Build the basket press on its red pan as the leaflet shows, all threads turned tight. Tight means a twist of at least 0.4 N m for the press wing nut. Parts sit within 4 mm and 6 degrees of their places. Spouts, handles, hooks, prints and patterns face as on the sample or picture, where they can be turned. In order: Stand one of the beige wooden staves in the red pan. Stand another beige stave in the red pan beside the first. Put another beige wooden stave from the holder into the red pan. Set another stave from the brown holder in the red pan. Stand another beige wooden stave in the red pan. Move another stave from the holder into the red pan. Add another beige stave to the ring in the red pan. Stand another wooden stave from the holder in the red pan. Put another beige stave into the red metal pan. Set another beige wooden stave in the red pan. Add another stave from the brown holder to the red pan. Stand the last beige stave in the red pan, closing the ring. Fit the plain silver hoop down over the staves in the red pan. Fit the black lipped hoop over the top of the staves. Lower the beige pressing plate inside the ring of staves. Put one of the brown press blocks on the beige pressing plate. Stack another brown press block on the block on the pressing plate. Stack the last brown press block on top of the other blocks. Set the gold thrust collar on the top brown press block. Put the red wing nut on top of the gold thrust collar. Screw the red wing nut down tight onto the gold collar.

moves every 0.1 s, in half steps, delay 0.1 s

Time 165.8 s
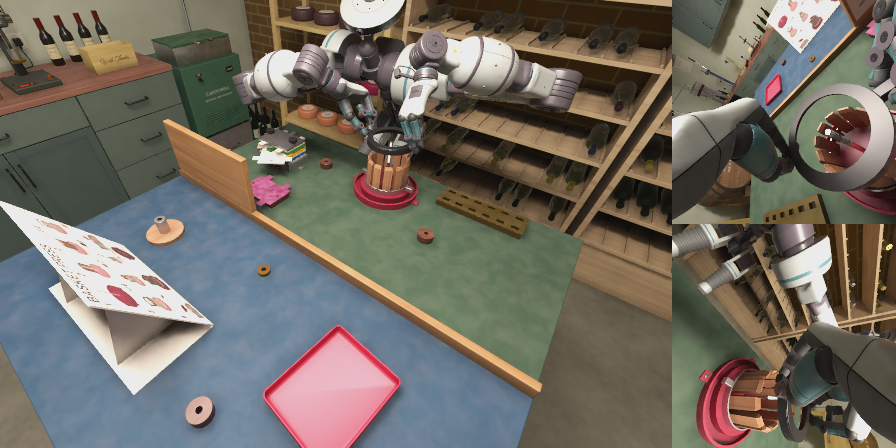C543 R527619484545580460571495571001t522542653i525572654m509556579e421616563 L561619457528594481552502585001t522458653i525429655m509444579e672594500

R500544500e496524506 L500546500
R498534500e496520506 L500536500
R498524500e498514504 L500524500
R500520502e498512504 L500518502
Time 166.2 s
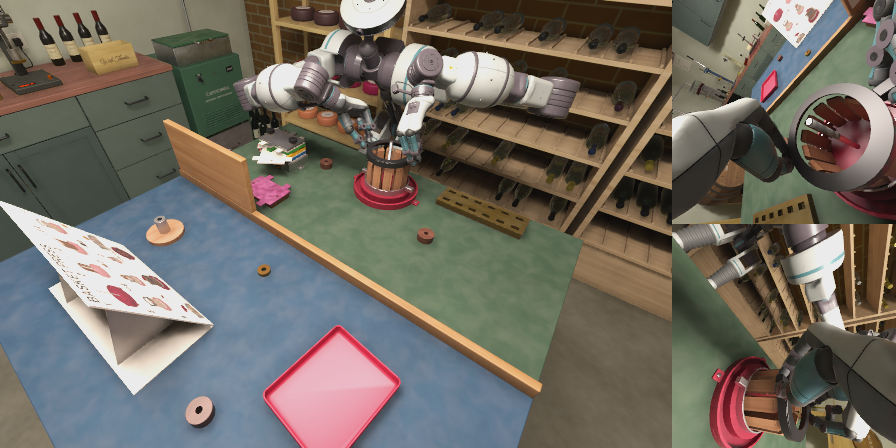C543 R527628484545580460571495571001t522542653i525572655m509556579e420621564 L561628457528594481552502586001t522458653i525429655m509444579e673598500

R500516502e498512504 L500516502
R500514502e498508502 L500514500
R500508500e498504502 L500510500
R500502500
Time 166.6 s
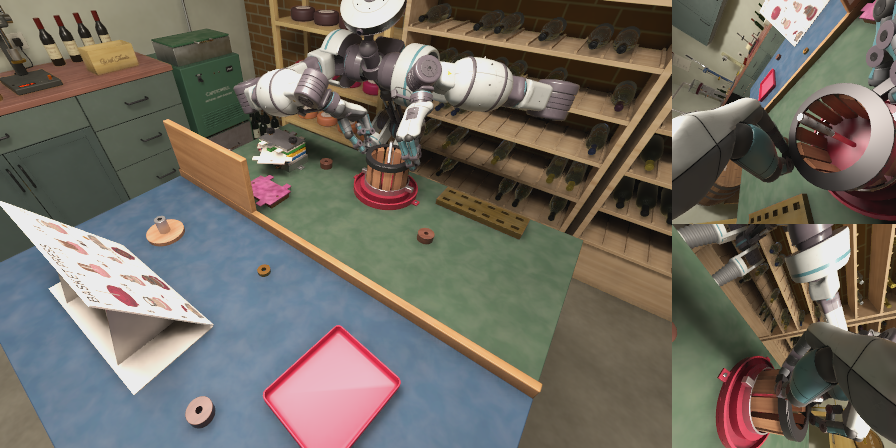C543 R527632484545580460571495571001t522542653i525572655m509556579e420622565 L561632457528594481551502586001t522458653i525429655m509444579e673599500

L500498500
hold
Rt501512496i501489496 Lt503486496i502513496
Rt500504499i500496499 Lt501495499i501504499
Rt500499500i500501500 L500496500t500501500i500499500
hold
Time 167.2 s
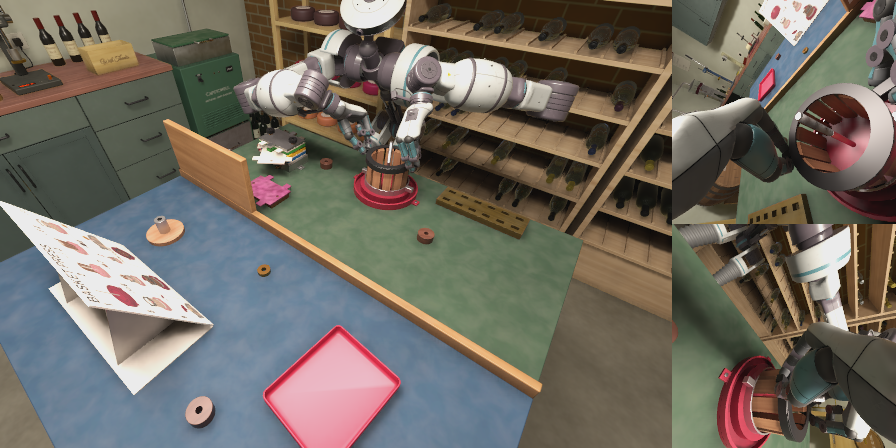C543 R527632484545580460571495571003t522541653i524573655m509556579e420622565 L561632457528594481551502586003t522459654i525427656m509444579e673599500

R500498500t500499500i500501500 Lt500501500
Lt500501500i499500500
Rt501497500i500503500 Lt500503500i499497500
Rt500495500i499506500m500498503 Lt500506499i499492499m500501503
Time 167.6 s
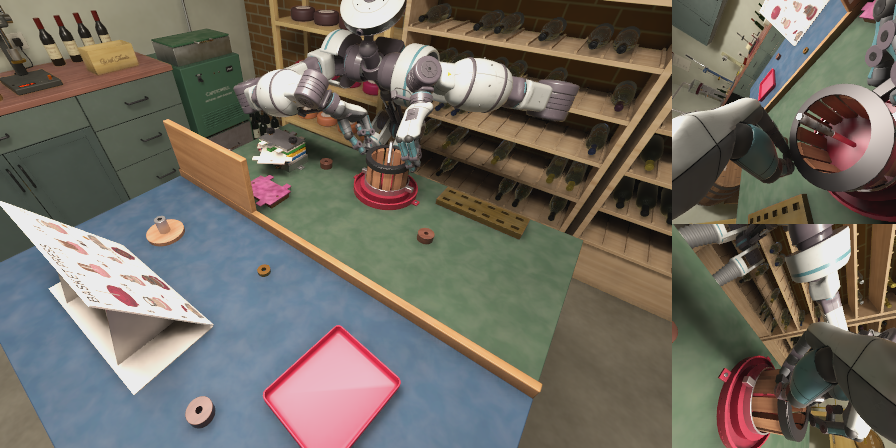C543 R527631484545580460571495571005t522540653i524575655m509556579e420622565 L561631457528594481551502586006t522461654i524426655m509444579e673599500

R500496500m500499504 L500496500m500503505
R500480500m500499509 L500480500t499502500i499495500m500501508
R502460502500502500500m500501506 L494460498m500500505
R510450508508516498500t500496500i499504500m500500504e492464504 L468446486504502504500t499503500i499496500m500500503
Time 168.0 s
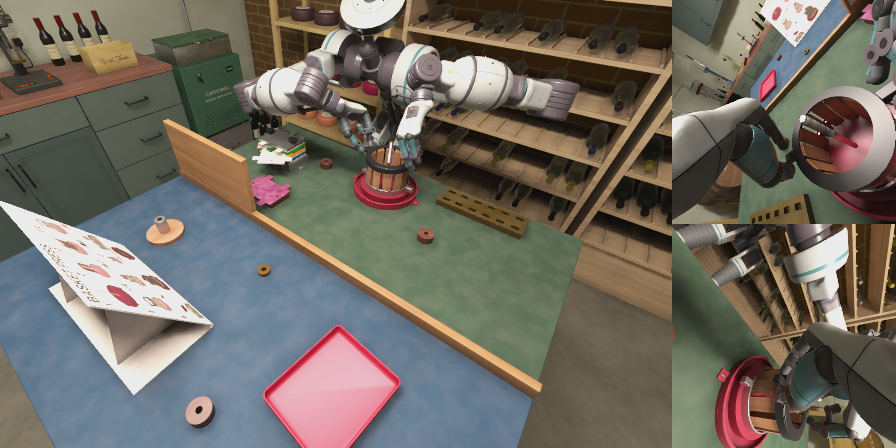C543 R527627484545580460571495570012t522535653i523580655m509555587e420620564 L561628457528594481551502586013t521465653i523419655m509446586e672596500

R518452516516534496500t500493500i499507500m500500503 L436444470506504506500t500507500i499493500m500500503
R524468520524550496500t500493500i499507500m500500503 L406454454506506510500t500507500i499493500
R526482524528560494500e468458534 L390468448506508512500m500500503
R530490524528562492500m500500503e466450538 L384476444508508514500m500500503e418416466
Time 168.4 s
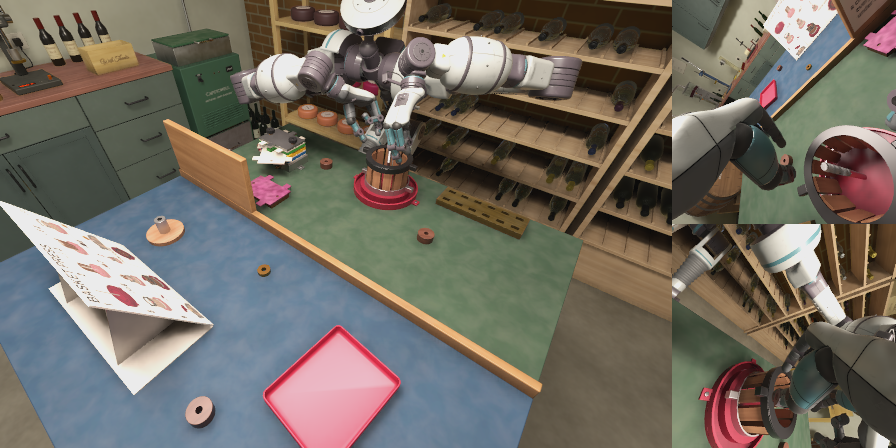C543 R531620488534585460589485543022t521529653i522587655m509555590e416612568 L543618449522596484554501584023t521472653i522412655m509446589e660576495

R530490524528562490500e468442540 L384476444508508514500e412430466
R530494524526562486500e472434540 L384478446508508514500m500499503e410440468
R528492524524562484500m500500501 L384478450508508514500e410448470
R526492524520558482500 L386478458506506514500e412460472
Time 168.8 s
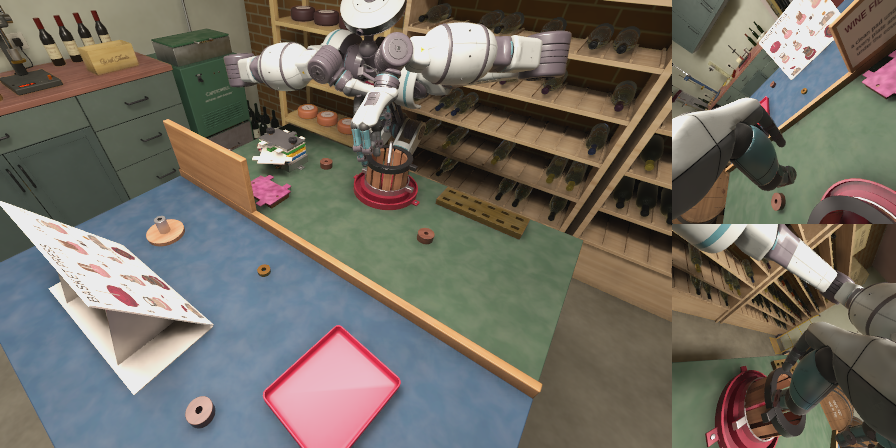C543 R537619493524590465596473497023t521528653i522588655m509555592e410597576 L519613438513599490559500581024t521473653i522411655m509446593e641562488

R524492522518554480500 L392480466506506514500
R522496520514550480500 L402482472506506512500
R520494518510546482500e504410534 L412484478506506512500
R518496518510542484500e500454520 L418486482504506510500
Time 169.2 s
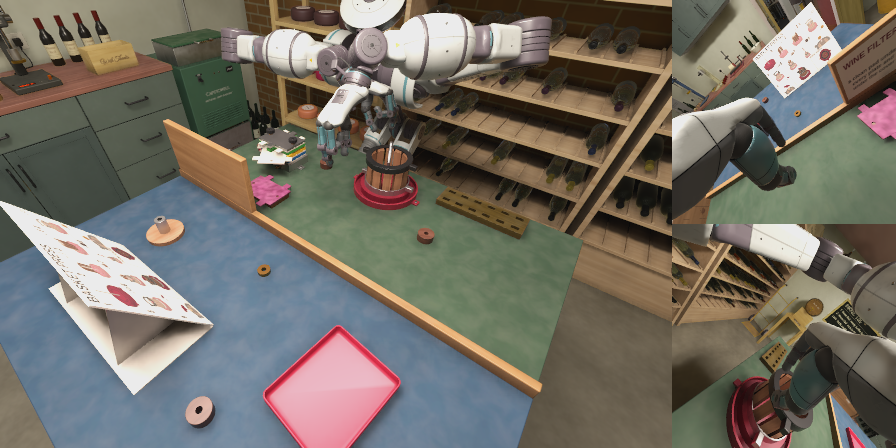C543 R542618497523591467584464460023t521528653i522588655m509555592e409578583 L497609433506600495562500579024t521473653i522411655m509446593e624555483

R518496518510542482500e496516498 L412486484506506510500
R520498518510544480500e496562478 L396482484508506512500
R516494516508542480500e502560474 L380480484508506512500
R512496512506534484500 L374482486508506512500
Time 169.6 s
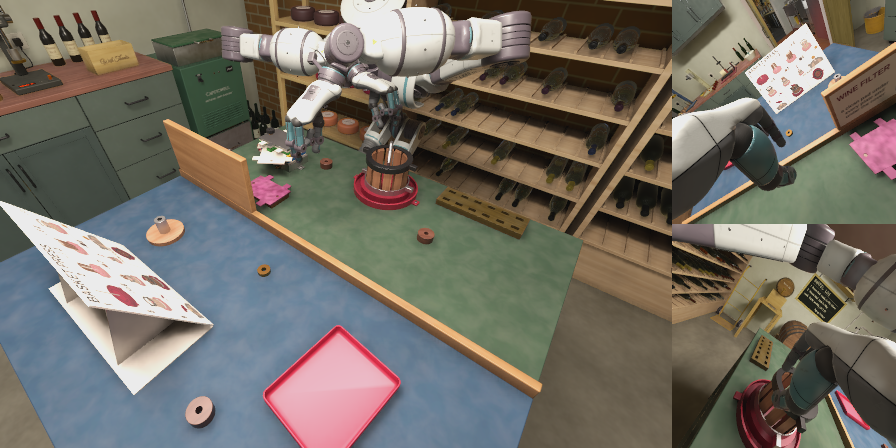C543 R546617501525591467563459435023t521528653i522588655m509555592e409585581 L476606430499600501565500576024t521473653i522411655m509446593e606553480

R510494508504522490500 L376478490508506512500
R508498506502510496500 L386478492508506514500
L404482492506506512500
L430488492504504508500
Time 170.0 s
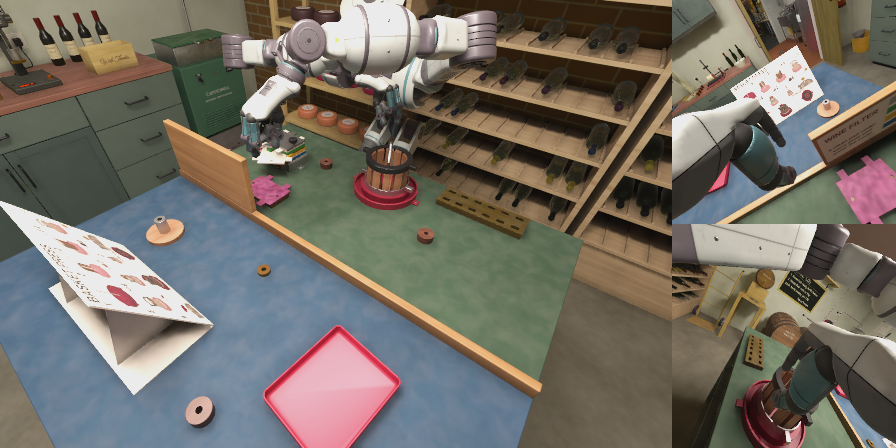C543 R547616502526590466555457428023t521528653i522588655m509555592e410587579 L454602428492599507568501573024t521473653i522411655m509446593e589553478

L456494496502502506500
L482498498
hold
L502498500
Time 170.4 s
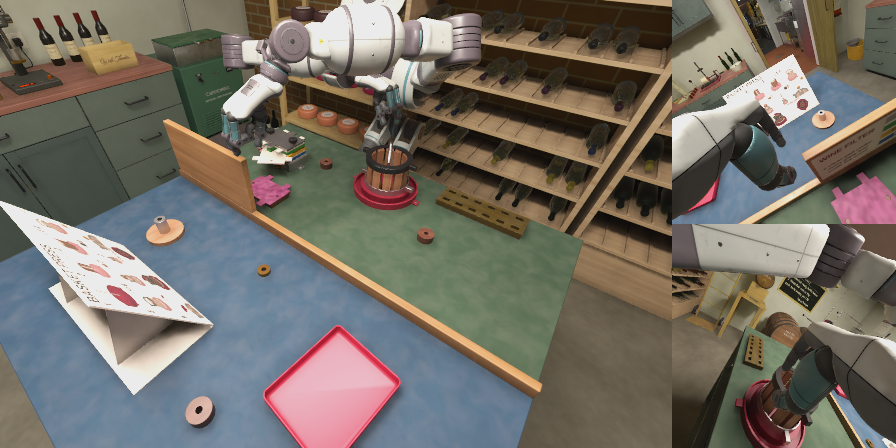C543 R547616502526590466555457428023t521528653i522588655m509555592e410587579 L446601427489599509569501573024t521473653i522411655m509446593e580554478

hold
hold
hold
R498502498
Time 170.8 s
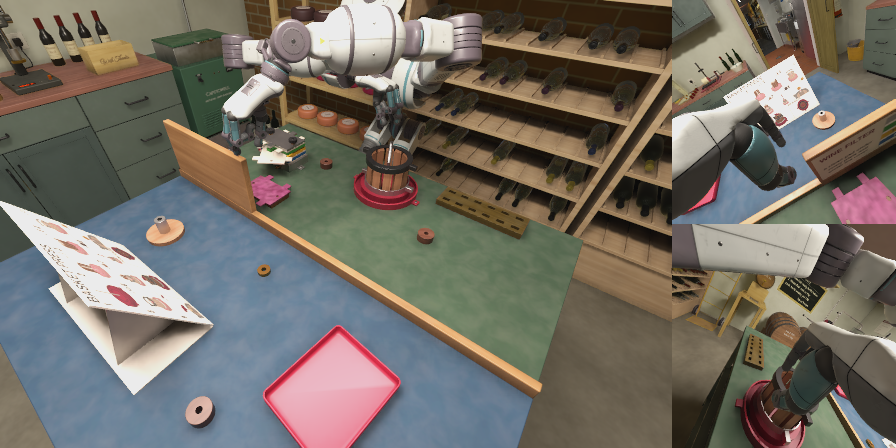C543 R547616502526590466555457428023t521528653i522588655m509555592e410587579 L446601427489599508569502573024t521473653i522411655m509446593e580554478

R498502498
hold
hold
B502498500
B509492500
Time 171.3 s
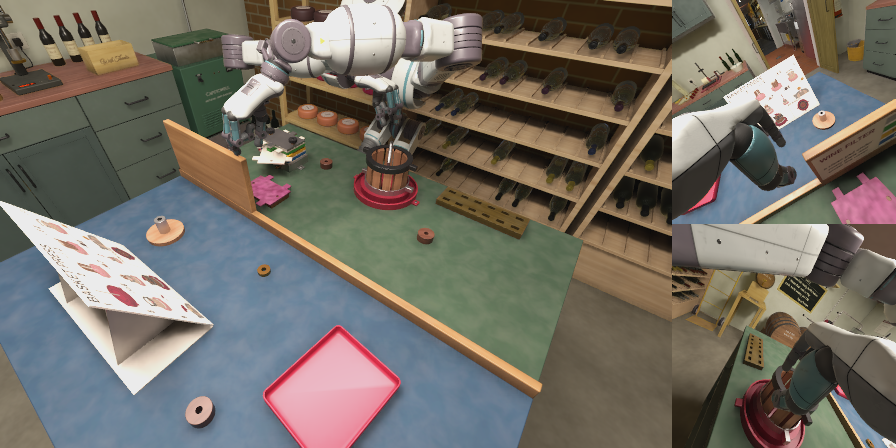C543 R547617502526590466555457428023t521528653i522588655m509555592e409587579 L446601427489599508569502573024t521473653i522411655m509446593e580554478

B518484500
B527476500
B532471500
B533471500
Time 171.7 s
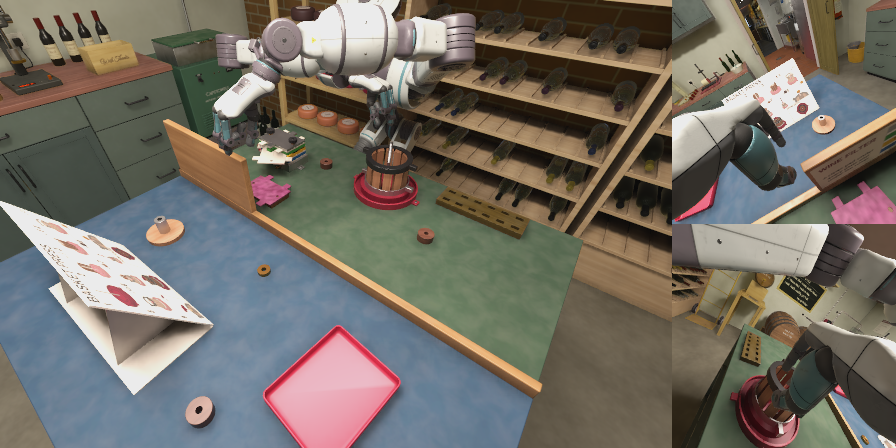C543 R537617500525590466555457428023t521528653i522588655m509555592e397587577 L436600426488599508569502573024t521473653i522411655m509446593e568554476

R498500500 B529475500
B522481500
B511490500
hold
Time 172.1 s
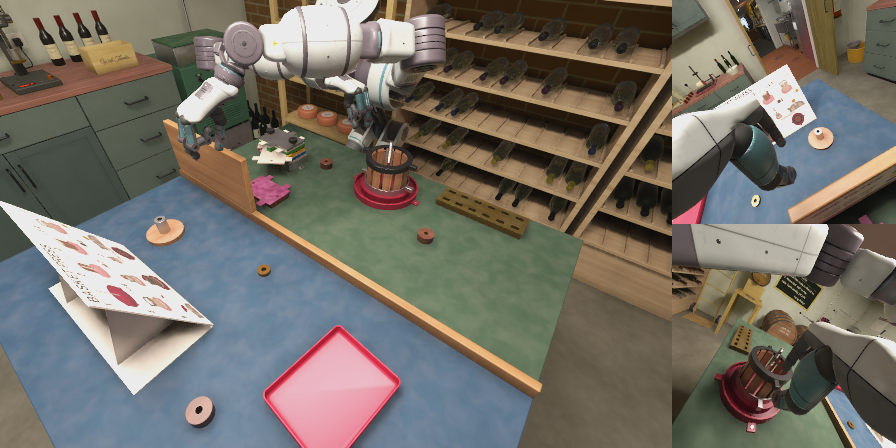C543 R521617497526590466555457428023t521528653i522588655m509555592e384587574 L420601423489599508569501573024t521473653i522411655m509446593e555554473

B499501500
B500500500
B502498500
B504497500
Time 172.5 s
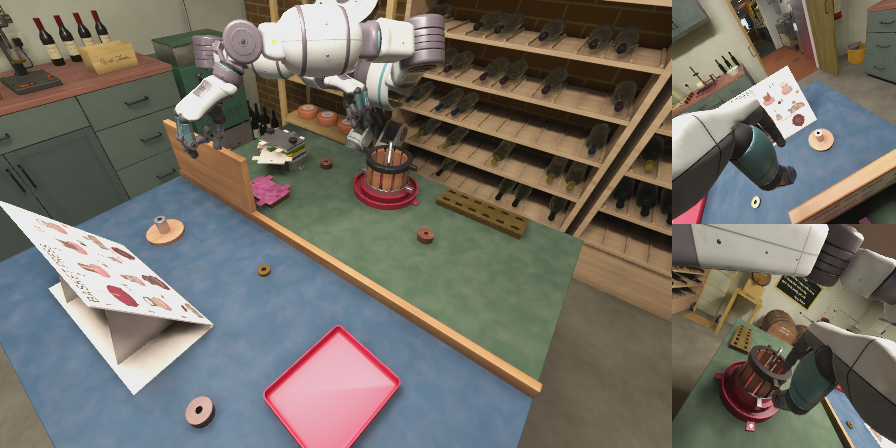C543 R522616498525590466555457428023t521528653i522588655m509555592e384587574 L422600423488599508569502573024t521473653i522411655m509446593e555554473

B505496500
B505496500
B505495500
B505495500
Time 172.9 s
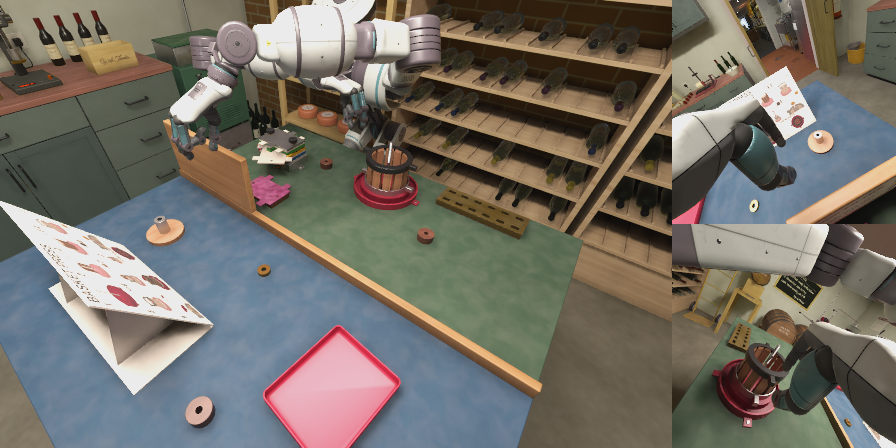C543 R519617497526590466555457428023t521528653i522588655m509555592e382587574 L419601422489599508569502573024t521473653i522411655m509446593e552554473

B506495500
B507494500
B507494500
B507493500
